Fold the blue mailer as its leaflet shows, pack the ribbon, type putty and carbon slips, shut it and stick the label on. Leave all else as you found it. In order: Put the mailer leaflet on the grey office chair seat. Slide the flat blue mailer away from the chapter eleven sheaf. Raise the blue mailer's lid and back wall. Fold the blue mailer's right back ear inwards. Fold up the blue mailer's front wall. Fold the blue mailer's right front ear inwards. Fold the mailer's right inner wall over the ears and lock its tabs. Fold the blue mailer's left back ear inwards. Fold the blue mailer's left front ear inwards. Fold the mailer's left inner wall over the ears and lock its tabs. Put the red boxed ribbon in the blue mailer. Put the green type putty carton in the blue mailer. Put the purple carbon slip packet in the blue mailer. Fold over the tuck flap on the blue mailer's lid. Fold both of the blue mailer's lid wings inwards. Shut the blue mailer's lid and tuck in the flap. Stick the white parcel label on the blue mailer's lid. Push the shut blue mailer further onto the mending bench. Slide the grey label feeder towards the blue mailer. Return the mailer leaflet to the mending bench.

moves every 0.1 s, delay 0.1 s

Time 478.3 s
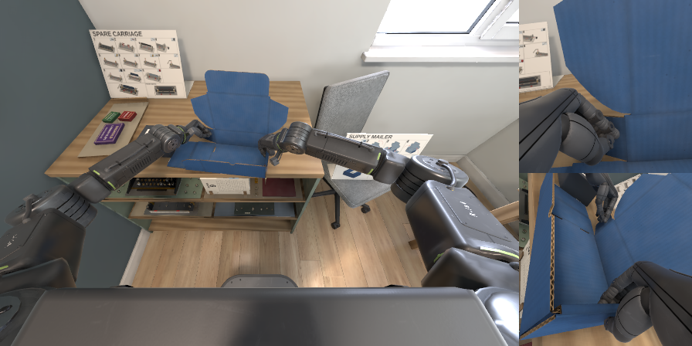C554 R504622359495599511433489573000t498532600i516539600m504549603r491558602l481568591e587577300 L446621386555578529520521404000t511463600i519462604m504461604r489458602l477456592e396583284 E500554

R502514502495502501500l495495501
Rr499495499
Li502495502
R502514502498499500500r499495499 L501501500
R503514501502494497500 L500500497
R503513501506489494500 L498499493
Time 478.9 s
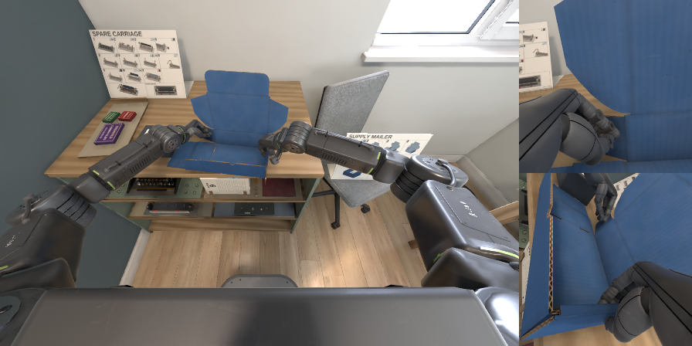C554 R504622358497599512431489572000t498533599i516539600m504549603r491559602l481568591e587577300 L446621386555578529520521404000t512463599i520460605m504461604r489458602l477456592e395583284 E500554

R503512501509487492500l496495501 L496498491
R503511501510486491500 L496498491
R504510501511485491500l498496501
R504509501512484491500l499496500 Li499500500
R504508501512484490500r500495499 Li499501500
